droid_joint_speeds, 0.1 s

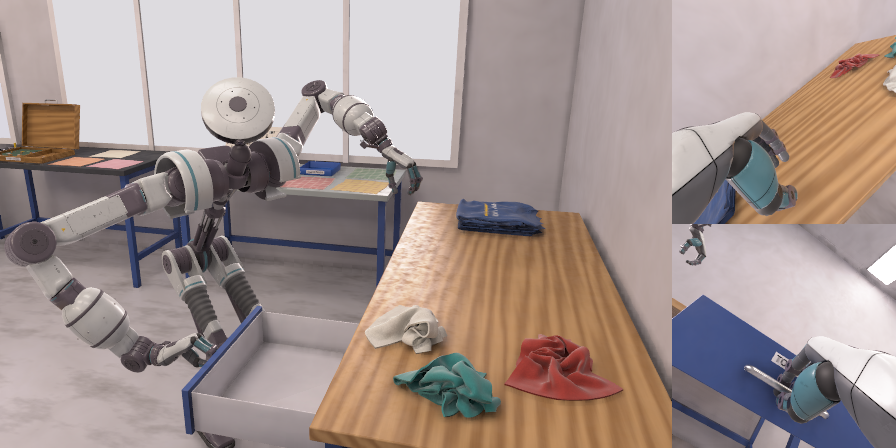R joints 56 84 -87 116 -111 -62 163, 491 -339 678, 74 45 -50, 43 25 87, 0, tips 22 53 151, 33 64 153, 6 61 152. L joints 79 131 -42 139 82 -45 54, 462 523 1054, 9 3 -100, -94 -34 -9, 41, tips 21 -27 153, 30 -88 155, 6 -89 154. Torso joints 322. Base. Camera 1775 -1068 1587, -69 65 -31, 69 73 0

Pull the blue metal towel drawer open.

[0.01, -0.05, 0.01, -0.06, 0.00, 0.01, 0.02, 1.00, 0.000, 0.000, 0.000, 0.000, 0.000, 0.000, 0.000, 0.000, 0.000, 0.00, 0.00, 0.01, 0.00, 0.00, 0.00, 0.00, 0.65, 0.000, 0.000, 0.000, 0.000, 0.000, 0.000, 0.000, 0.000, 0.000, 0.000, 0.000, 0.000, 0.00]
